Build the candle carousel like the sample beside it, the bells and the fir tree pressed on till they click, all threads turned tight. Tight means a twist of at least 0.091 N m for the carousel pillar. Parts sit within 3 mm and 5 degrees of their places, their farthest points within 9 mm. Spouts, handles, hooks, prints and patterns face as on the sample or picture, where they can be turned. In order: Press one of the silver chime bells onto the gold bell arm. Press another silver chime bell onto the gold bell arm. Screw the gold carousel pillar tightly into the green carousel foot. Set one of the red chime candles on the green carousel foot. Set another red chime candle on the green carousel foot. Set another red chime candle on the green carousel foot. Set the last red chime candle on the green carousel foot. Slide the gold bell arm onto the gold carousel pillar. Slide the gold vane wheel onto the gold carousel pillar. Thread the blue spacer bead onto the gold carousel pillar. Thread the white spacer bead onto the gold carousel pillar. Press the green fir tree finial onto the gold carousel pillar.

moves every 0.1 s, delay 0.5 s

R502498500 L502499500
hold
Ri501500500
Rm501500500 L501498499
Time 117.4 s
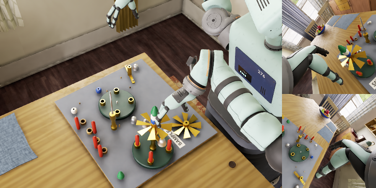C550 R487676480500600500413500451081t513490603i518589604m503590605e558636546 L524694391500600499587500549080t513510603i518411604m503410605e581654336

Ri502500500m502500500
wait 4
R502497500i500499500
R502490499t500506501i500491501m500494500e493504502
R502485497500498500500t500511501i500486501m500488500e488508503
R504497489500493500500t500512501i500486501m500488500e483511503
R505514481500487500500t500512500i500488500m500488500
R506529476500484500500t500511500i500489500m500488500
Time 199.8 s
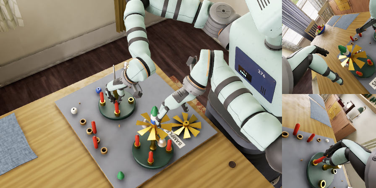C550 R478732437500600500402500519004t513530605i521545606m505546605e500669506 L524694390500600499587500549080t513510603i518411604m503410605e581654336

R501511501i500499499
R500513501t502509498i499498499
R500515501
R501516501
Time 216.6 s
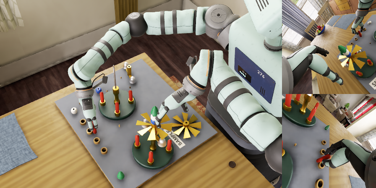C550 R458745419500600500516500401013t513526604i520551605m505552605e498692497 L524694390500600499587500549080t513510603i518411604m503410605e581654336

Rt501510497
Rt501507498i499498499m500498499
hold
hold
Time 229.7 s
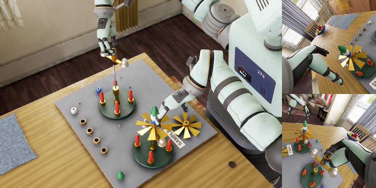C550 R478687454531594488462500407010t512526604i520549606m505550605e519658536 L524694390500600499587500549080t513510603i518411604m503410605e581654336

hold
R501500500498505500500
R500503500496509499500
R501504501497506499500
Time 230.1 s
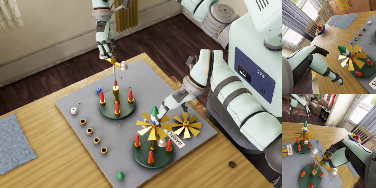C550 R477688452530595489465500406010t513526604i520549606m505550605e517658534 L524694391500600499587500549080t513510603i518411604m503410605e581654336

R502506500
R502514500
R501520500
R501523500
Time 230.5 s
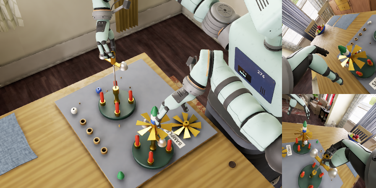C550 R477688452530594487462499408010t513526604i520549606m505550605e518658535 L524694390500600499587500549080t513510603i518411604m503410605e581654336

R502523500
R502523500
R502523499
R502523499
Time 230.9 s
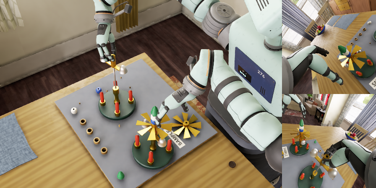C550 R477693452530594483457497410010t513526604i520549606m505550605e519659537 L524694391500600499587500549080t513510603i518411604m503410605e581654336

R501523500
R501523500
R502521500i498489496m499495498
R502515500
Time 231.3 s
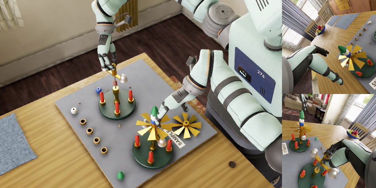C550 R477704452530594482457497410010t513526604i520549606m505550605e519662538 L524694391500600499587500549080t513510603i518411604m503410605e581654336

R501508500
hold
hold
R502499499t502511497i498491497m500497499
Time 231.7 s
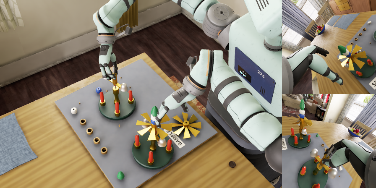C550 R477716452530594483457497410010t513526604i520549606m505550605e518665538 L524694391500600499587500549080t513510603i518411604m503410605e581654336

R502500499t501504499i500497499m500499500
Rt500499500i500501500m500501500
R501499500t500499500m500502500
Rt500498500i499502500m500502500
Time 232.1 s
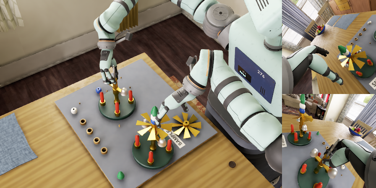C550 R477721452530594482457497410010t513527604i520549606m504550605e517666537 L524694391500600499587500549080t513510603i518411604m503410605e581654336

Rt500498500i500502500m500503500
R502497500t500495500i500507499m500506500
R502495500t500491500i500512499m500510500
R502489499t500493500i500510500
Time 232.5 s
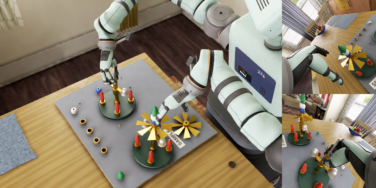C550 R477721452530594482457497410013t513525604i521550606m504550605e517666537 L524694391500600499587500549080t513510603i518411604m503410605e581654336

R503481498500498501500t500496500i500506500m501506500
R512475495501494502500e500490496
R522474491502490504500e500490496
R533487486502487504500
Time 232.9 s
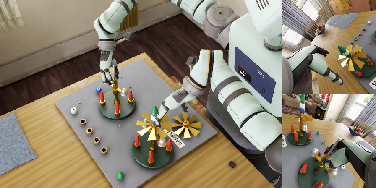C550 R477721452530594483457497410021t513521605i520555606m504555605e517666537 L524694391500600499587500549080t513510603i518411604m503410605e581654336

R541504484502486504500
R543513483501486504500
R543518482501486504500
R544520482501486505500
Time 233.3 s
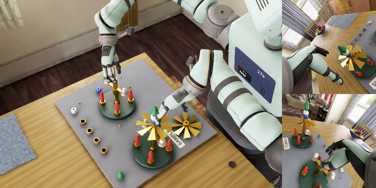C550 R480713451529595485463497407034t513516605i520563605m505563605e518664537 L524694391500600499587500549080t513510603i518411604m503410605e581654336

R544520483501485505500
R543520484500485506500
R542521484500485506500
R542521485500484505500e483508476
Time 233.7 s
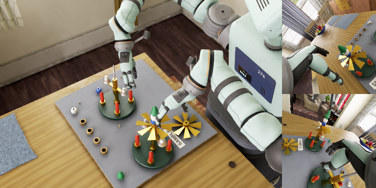C550 R497716444525597494483498401035t513516605i520563605m505563605e517663536 L524694391500600499587500549080t513510603i518411604m503410605e581654336

R542522486499484505500e483508474
R542522486499485506500
R542523486499485506500
R538525488498485506500
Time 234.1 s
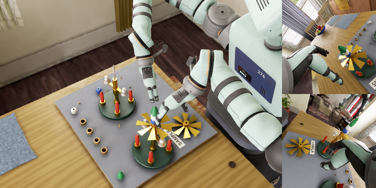C550 R516726436516599500506499400035t513516605i520563605m505563605e513665531 L524694391500600499587500549080t513510603i518411604m503410605e581654336

R532528491498486505500
R520524495498490504500
R509518498499494502500
R504509500500497501500
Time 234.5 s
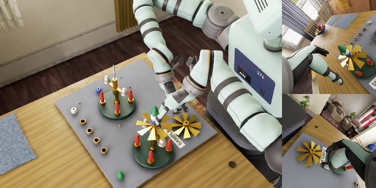C550 R533736430507600502530500405035t513516605i520563605m505563605e505669520 L524694390500600499587500549080t513510603i518411604m503410605e581654336

hold
R501499500
R501499500
hold
